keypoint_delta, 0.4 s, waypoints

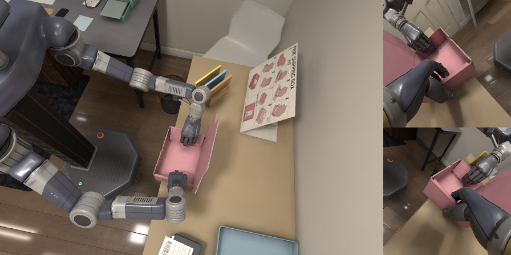R -12 940 158, 0 100 0, 2 0 100, 3, tips 16 50 123, 21 69 125, 4 66 123, -12 63 120, -28 68 109. L 43 939 390, 0 100 1, 32 0 95, 46, tips 15 -19 125, 21 -80 126, 4 -81 125, -13 -73 122, -28 -71 109. Base. Camera 1753, 6 91 42, 100 -7 0

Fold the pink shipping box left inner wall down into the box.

R501500501500501503500501494t498528483i499476491m500493497r500497499l500499500 L500505504498499495502499506t500494500i500500500m500500500r500500500l500509500 B500500500
